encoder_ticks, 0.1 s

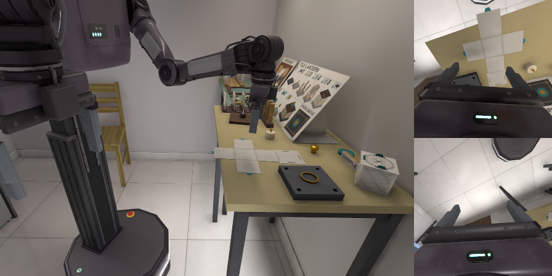R joints -15 118 8 115 -70 20 124, 396 -405 1123, 0 0 -100, 0 100 0, 110. L joints 42 -14 -5 67 -21 -111 32, 611 59 1050, 0 0 -100, 0 100 0, 110. Torso joints 858. Base. Camera 674 -575 1299, -30 84 -45, 94 35 3
1874,3388,2135,3358,1255,2276,3464,110,2521,1887,1994,2813,1814,781,2415,110,858,0,0,2048

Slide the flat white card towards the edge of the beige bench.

1879,3393,2141,3356,1247,2287,3463,110,2527,1883,2003,2817,1803,770,2422,110,833,0,0,2048
